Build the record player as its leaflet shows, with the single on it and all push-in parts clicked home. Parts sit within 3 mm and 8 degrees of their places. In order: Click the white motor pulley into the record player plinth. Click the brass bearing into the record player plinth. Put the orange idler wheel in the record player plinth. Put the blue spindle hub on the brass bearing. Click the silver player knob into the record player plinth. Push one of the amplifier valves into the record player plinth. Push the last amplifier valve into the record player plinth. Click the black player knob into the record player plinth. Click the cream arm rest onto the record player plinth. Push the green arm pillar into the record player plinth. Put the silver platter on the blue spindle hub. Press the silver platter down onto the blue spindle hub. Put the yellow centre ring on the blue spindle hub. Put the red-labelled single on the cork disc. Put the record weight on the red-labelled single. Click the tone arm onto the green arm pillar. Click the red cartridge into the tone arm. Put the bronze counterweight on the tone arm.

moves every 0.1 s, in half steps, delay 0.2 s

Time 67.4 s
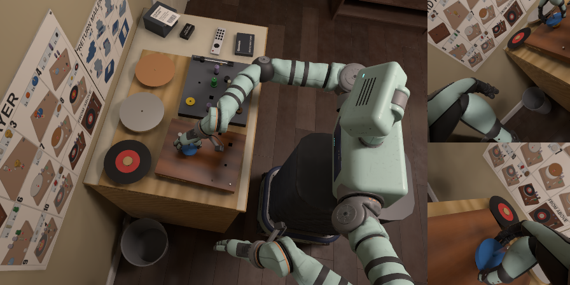C567 R489749350501600500401501490051t513506605i520570606m505570605e555716413 L525726263500600500599500484081t513510603i518411604m503410605e609665219

hold
R503504500
R503514500
R502518503
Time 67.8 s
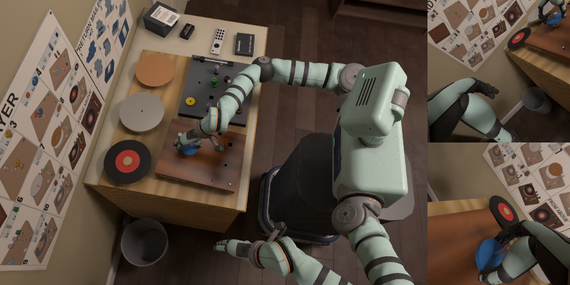C567 R489749350501600500401500490051t512506605i520570606m505570605e555716413 L525726263500600500599500484081t513510603i518411604m503410605e609665219

R502516503
R503508500
R503500500
hold
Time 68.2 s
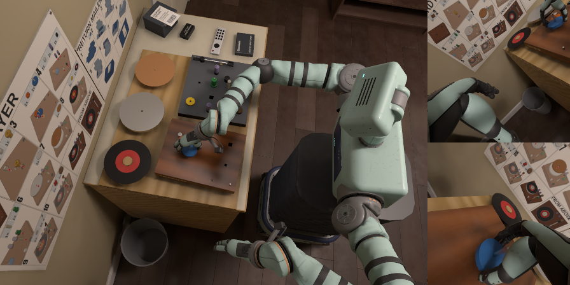C567 R489754350501600500401501490051t512506605i520570606m505570605e556719413 L525726263500600500599500484081t513510603i518411604m503410605e609665219

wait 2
Rt501506500i500498500m500497500
Rt500502500i500499500m500499500
Rt500499500i500501500m500501500
Rt500499500i500502500m500501500
Rt500498500i500502500m500502500
Rt500498500i500503500m500503500
Rt500496500i500503500m500504500
Rt500498500i500504500m500505500
hold
Rm500502500
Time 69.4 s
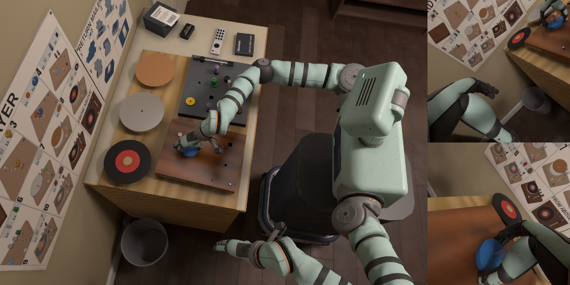C567 R489754350501600500401501490058t512503605i520573606m505573605e556719413 L525726263500600500599500484081t513510603i518411604m503410605e609665219

R504494502t501500500
R502482503
R501466502
R504450502
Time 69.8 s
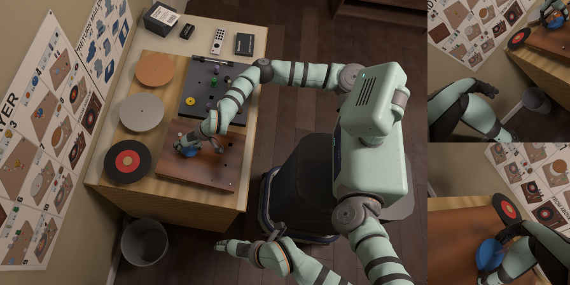C567 R489753350501600500401501490062t512502605i520576606m505577605e556719413 L525726263500600500599500484081t513510603i518411604m503410605e609665219

R506440505
R516444518500498500500
R527454530500496500500
R538472544500496500500
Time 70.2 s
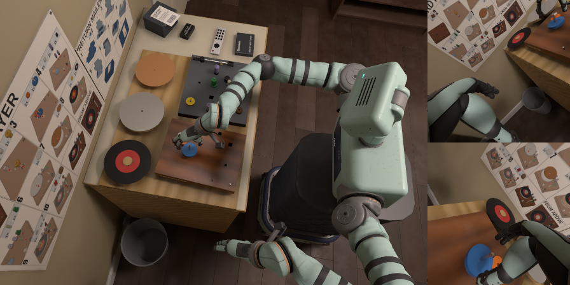C567 R490743351500600500401500489062t513502605i520576606m505577605e555714414 L525726262500600500599500484081t513510603i518411604m503410605e609665219

R546488556500494500500
R555496569500492500500
R564496577499490498500
R569496581500490497500
